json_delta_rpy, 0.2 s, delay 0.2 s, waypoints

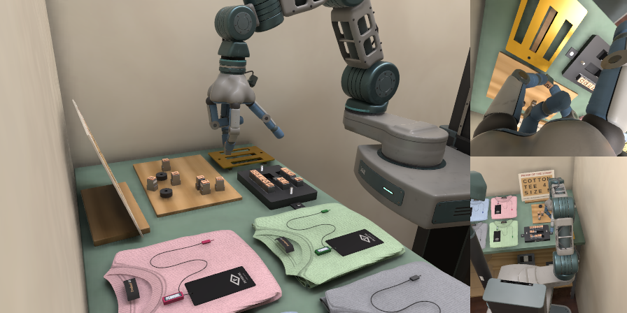R 517 -50 83, 4 3 -100, -4 100 3, 13, tips 0 -16 157, 126 0 136, 0 16 158, 23 0 98. Base. Camera 650 702 353, -18 -91 -37, -98 19 2

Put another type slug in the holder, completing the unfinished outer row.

{"arm": {"position": {"x": -68.5, "y": 27.3, "z": -1.8}, "rotation": {"roll": -3.0, "pitch": -3.0, "yaw": 53.0}, "grip": 0.00, "thumb": {"thumb_x": 0.0, "thumb_y": 2.9, "thumb_z": -1.2}, "index": {"index_x": 0.0, "index_y": 0.0, "index_z": -0.1}, "middle": {"middle_x": 0.0, "middle_y": -3.9, "middle_z": -1.9}, "ring": {"ring_x": -0.1, "ring_y": 0.0, "ring_z": -0.1}}, "base": {"forward": 0.1, "left": 0.0, "turn_left": 0.0}}
